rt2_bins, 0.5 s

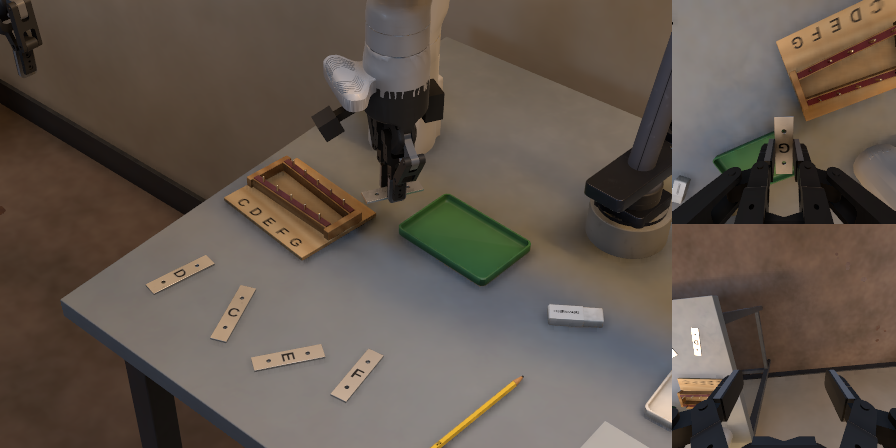R 484 -577 219, 0 0 -100, 0 -100 0, 85. L 211 -200 91, 0 0 -100, -41 -91 0, 19. Camera 969 524 925, -51 -56 -66, -73 69 -1

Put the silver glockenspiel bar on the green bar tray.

0 128 128 128 128 128 128 0 100 171 119 128 129 64 254
